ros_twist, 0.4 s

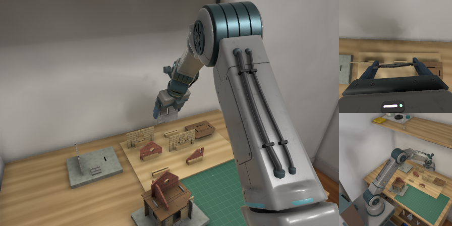R 738 -136 130, 45 6 -89, 13 -99 0, 96. Base. Camera 23 202 592, 77 -38 -51, -43 -90 1

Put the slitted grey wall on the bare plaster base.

twist: {linear: {x: -0.015, y: 0.130, z: 0.046}, angular: {x: -0.01, y: 0.00, z: 0.70}}
gripper: {position: 0.082}
cmd_vel: {linear: {x: 0.000, y: 0.000}, angular: {z: 0.000}}
